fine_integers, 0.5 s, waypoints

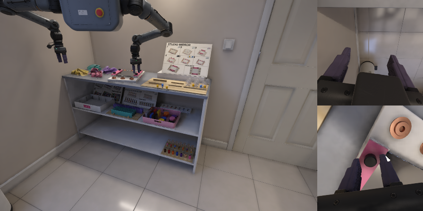R 332 -195 895, 0 0 -100, -50 86 0, 38. L 301 450 991, 0 0 -100, -53 -85 0, 76. Base. Camera -1108 -374 1239, 90 -2 -44, -2 -100 1
33230,-19492,89543,-8206,30321,22,3788,30060,45042,99149,-30171,8700,-10,7643,0,0,0

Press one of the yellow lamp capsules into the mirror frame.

29795,-25523,93598,-8946,30154,-47,3072,30089,45010,99147,-30171,8701,-16,7643,-5,-18,1
